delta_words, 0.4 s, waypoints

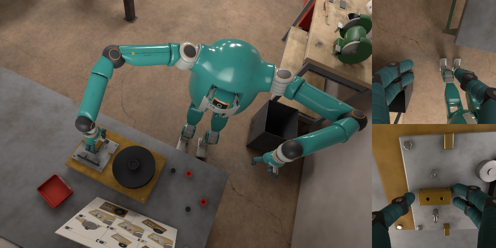R -297 1021 357, 0 100 0, -39 1 -92, 58, tips 0 -38 146, 12 37 147, -12 37 147. L 489 888 236, -1 100 -1, -97 0 25, 62, tips 0 40 146, 12 -39 146, -12 -39 147. Base. Camera 1103, 13 89 43, 99 -14 0

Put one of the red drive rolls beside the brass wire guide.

R up 22 near 1 open 1t500499500i500501500m500500500 L open 1t500500500i500500500m500499500 B500500500
